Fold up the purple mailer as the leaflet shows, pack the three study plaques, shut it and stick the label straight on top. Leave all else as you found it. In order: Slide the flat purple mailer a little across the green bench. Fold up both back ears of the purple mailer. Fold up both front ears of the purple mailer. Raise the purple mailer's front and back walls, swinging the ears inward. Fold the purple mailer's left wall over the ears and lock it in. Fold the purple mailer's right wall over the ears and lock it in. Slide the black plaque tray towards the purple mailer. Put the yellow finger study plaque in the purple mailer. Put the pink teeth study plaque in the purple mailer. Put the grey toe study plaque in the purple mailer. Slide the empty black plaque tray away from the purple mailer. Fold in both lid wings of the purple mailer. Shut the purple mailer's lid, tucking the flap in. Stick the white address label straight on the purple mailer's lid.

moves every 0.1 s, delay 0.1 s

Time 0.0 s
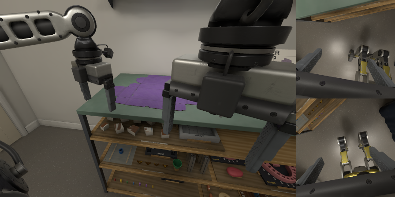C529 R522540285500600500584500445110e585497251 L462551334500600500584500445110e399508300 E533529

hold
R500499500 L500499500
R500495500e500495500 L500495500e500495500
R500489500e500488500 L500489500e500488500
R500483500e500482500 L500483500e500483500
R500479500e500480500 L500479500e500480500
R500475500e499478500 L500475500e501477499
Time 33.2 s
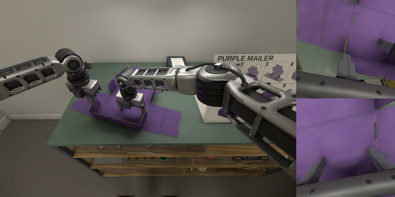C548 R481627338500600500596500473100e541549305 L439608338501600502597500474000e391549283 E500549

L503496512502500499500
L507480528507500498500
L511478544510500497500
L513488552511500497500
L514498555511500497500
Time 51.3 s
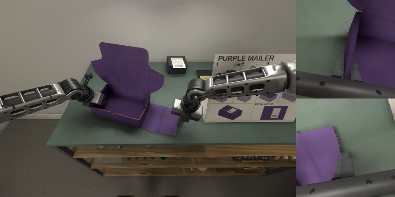C548 R537625323491600503595509470000e598534296 L442623354515586548595501469009e388556276 E500549

R487488504506500518500
R483488505505500518500
R480489506505500517500
R475489507505499515500
R472488508504499513510
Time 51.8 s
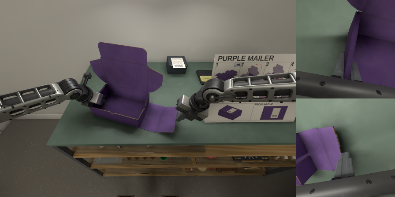C548 R533619324465593512588537471000e608535287 L440623355515586548595501470009e388556275 E500549

R472485509502500508508
R476479508501500503513e489491511
R476476508499500498500
R472477509498500495524
R473482509497500489500
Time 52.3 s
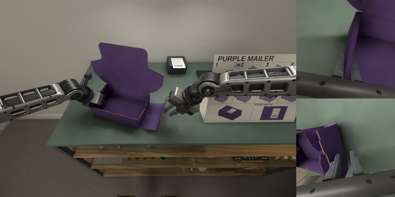C548 R520610328455588514584547473022e604533291 L441624354515586548595501469009e388556275 E500549

R472486510496500485516
R472490510494500482500
R473493510494500481511
R473496509495500482500
R473500509495500483500
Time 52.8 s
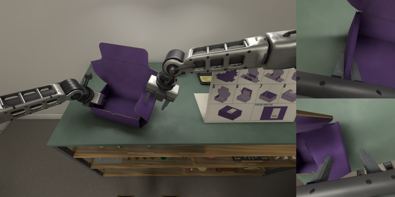C548 R506603332481598506593520470064e580526304 L442624354515586548595501469009e388556276 E500549

R475506508496500487500
R478514507498500492500
R486528505
R492539503501500499484
R500541502505500495500 L503508500
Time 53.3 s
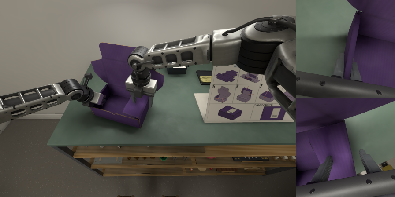C548 R494608336500600500595500470064e556529309 L442624354515586548595501469009e388556276 E500549

R506536502510500490492 L503510500
R510525503514499490500e485498499 L502511500
R512515503515499493490 L502513500
R514506504516499494500
R517504505516499494496
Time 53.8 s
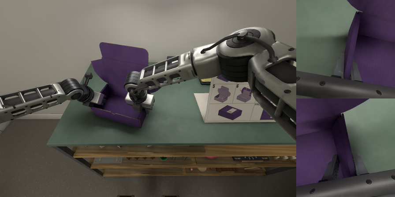C548 R496622337512598519595494470032e549532308 L442623355515586548595501469009e388556276 E500549

R519501505514499493500
R521498504513500493500e503495500
R520495503512501493500e506500501
R518493502509501494500e507501501
R514495502505502495500e503497500
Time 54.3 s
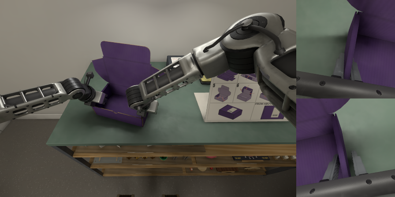C548 R502621338517589543596496471029e549529308 L444623355516586549595499470009e389556276 E500549

R508500502
R507507503
R507514503
R506519502
R506520502500501497500e499518499
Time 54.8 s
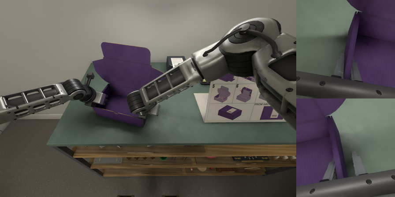C548 R503622338519586548595495471029e549530309 L444623355515586549595500470009e389557277 E500549

R506517501e502517500
hold
R499502502500500500500 L499503502500500500500e500499500
Le502496500
hold
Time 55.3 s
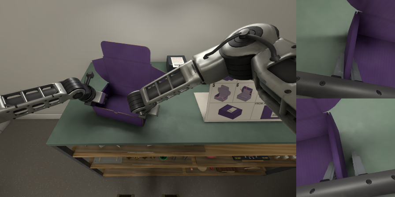C548 R503623338518587546596496471028e550532308 L444623355515586549595500470009e389556277 E500549

R501503500501500498500
hold
R500503500501500499504
R499500501502500500500 L499502501
R498498502503499502500 L499501501500499499521
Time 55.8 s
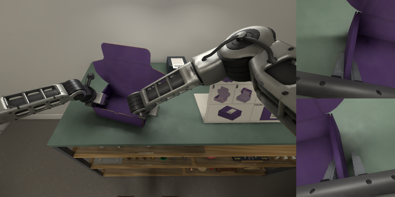C548 R503624338518586547595496471032e550533308 L444624355515586549595500470009e389557276 E500549

R497497502
hold
hold
R500499500 L499501501
R500483500 L499485501
